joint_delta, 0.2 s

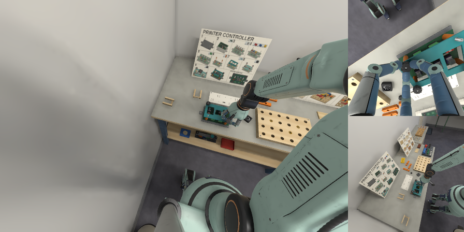R joints -1 20 123 0 30 -29, 390 4 71, 0 0 -100, 87 49 0, 18, tips 0 -18 146, 15 9 146, -13 8 146. Torso joints 288. Base. Camera 33 227 669, 44 13 -89, 28 -96 0

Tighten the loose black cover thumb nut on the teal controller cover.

R503498502510500763486t500525485i468482476m530482476 B500500500
